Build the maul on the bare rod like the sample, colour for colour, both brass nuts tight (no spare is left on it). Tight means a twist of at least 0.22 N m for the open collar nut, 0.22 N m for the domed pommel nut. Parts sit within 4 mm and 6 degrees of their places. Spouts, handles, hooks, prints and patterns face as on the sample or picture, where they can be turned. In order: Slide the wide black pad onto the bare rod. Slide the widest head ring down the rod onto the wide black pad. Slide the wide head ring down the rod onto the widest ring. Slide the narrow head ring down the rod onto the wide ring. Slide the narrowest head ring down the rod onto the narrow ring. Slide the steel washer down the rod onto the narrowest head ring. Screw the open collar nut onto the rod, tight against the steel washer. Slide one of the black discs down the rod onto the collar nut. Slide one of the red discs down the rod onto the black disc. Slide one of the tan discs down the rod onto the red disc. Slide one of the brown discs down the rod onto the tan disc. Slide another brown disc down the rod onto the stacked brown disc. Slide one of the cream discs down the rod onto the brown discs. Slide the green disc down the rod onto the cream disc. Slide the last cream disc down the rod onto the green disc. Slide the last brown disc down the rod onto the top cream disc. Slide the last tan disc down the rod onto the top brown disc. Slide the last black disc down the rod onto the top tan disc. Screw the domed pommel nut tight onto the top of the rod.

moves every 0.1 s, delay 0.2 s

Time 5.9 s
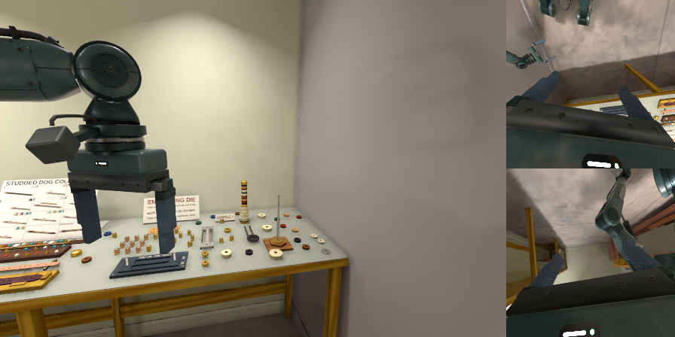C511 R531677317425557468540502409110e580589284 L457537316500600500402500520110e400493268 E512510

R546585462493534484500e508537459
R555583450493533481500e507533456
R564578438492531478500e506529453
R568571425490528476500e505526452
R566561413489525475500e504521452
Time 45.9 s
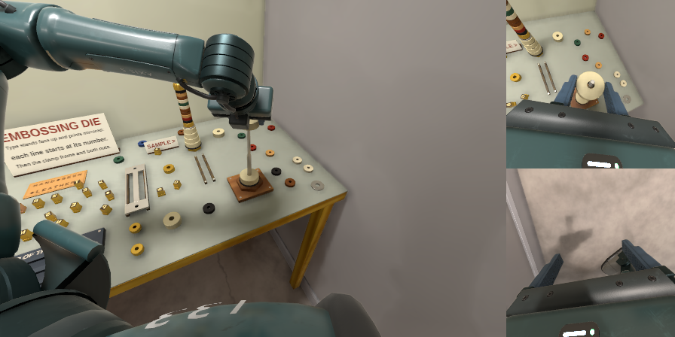C542 R581741181497598480417487445110e579613206 L499560358511570571599501484050e418511321 E521542

L500549499
L500547499
L500540500e508519508
Re499500500 L500531500e507514505
L500521500e504509503
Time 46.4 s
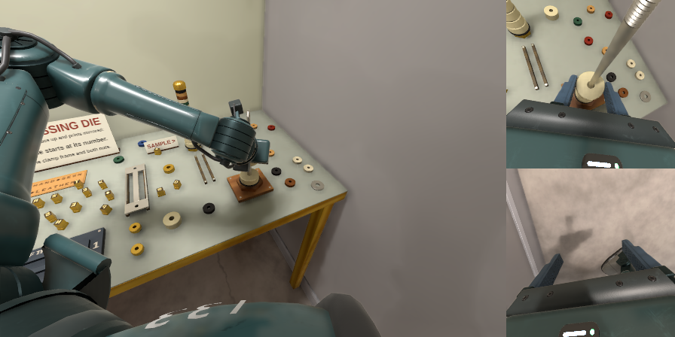C542 R581740181497598480417487445110e579613206 L500587358512570570599500484050e422523327 E521542

Re503500500 L500513500
hold
hold
hold
L500501500500500500510
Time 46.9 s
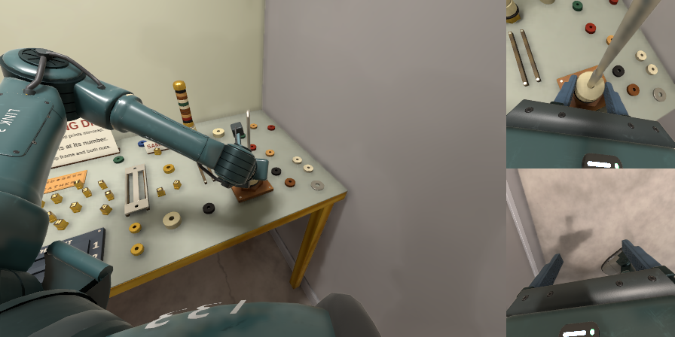C542 R581741181497598480417487445110e579613206 L500597358512570570599500483050e425528329 E521542

hold
hold
hold
L500499499
L499495493
L498490486
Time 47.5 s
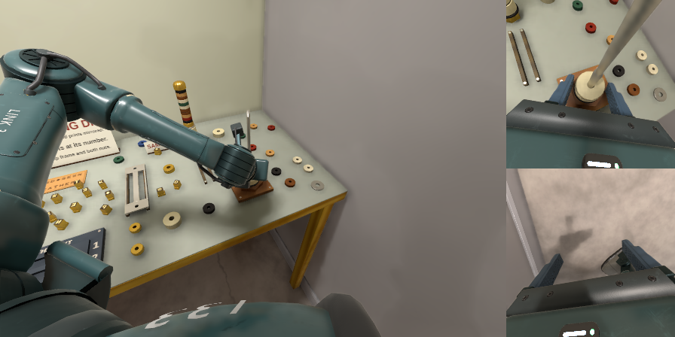C542 R581741181497598480417487445110e579613206 L500598358512570570599500483060e425528329 E521542

L497483480
L497477478500500500497
L500474487500496500500
L504470501500492500500e510483500
Re500500500 L505464513500488500500e513478499
